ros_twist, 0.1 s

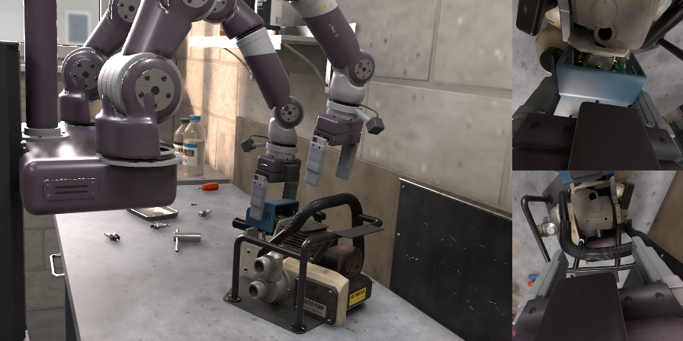R 471 -103 1162, -6 16 -99, 93 36 0, 94. L 419 27 1055, -9 3 -100, -93 -35 8, 90. Base. Camera -170 -1051 1394, 44 87 -20, 90 -44 5

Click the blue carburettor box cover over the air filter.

right_twist: {linear: {x: 0.000, y: 0.000, z: 0.000}, angular: {x: 0.00, y: 0.00, z: 0.00}}
right_gripper: {position: 0.094}
left_twist: {linear: {x: 0.013, y: 0.003, z: 0.000}, angular: {x: 0.00, y: 0.00, z: 0.00}}
left_gripper: {position: 0.080}
cmd_vel: {linear: {x: 0.000, y: 0.000}, angular: {z: 0.00}}
